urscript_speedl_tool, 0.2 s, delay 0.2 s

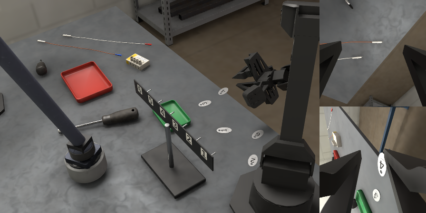R 159 745 945, -65 49 58, 42 87 -27, 24. L -519 531 1233, -8 100 -2, -90 -6 44, 66. Camera 779, -6 66 75, 100 9 0

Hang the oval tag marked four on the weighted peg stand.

speedl(in_tool([0.004, 0.004, 0.001, -0.01, 0.02, 0.00]), a=5) # right
rq_move(163) # right
speedl(in_tool([0.000, 0.000, 0.000, 0.00, 0.00, 0.00]), a=5) # left
rq_move(0) # left
